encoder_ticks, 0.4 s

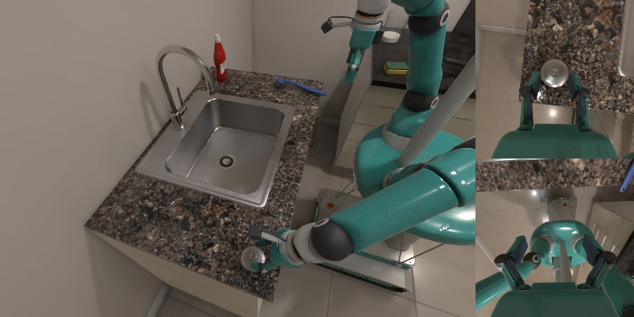R joints -51 32 51 -13 112 48, 369 45 1195, 0 0 -100, 0 -100 0, 96. L joints 43 15 87 13 38 -52, 489 569 967, 56 5 -83, 9 -100 0, 50. Torso joints 468. Camera 442 747 1583, 26 -58 -77, -94 -34 -6
1470,2416,2630,1895,3319,2590,96,2538,2222,3041,2198,2484,1457,50,468

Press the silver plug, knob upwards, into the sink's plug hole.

1470,2418,2628,1895,3320,2589,96,2535,2240,3028,2191,2484,1466,42,468
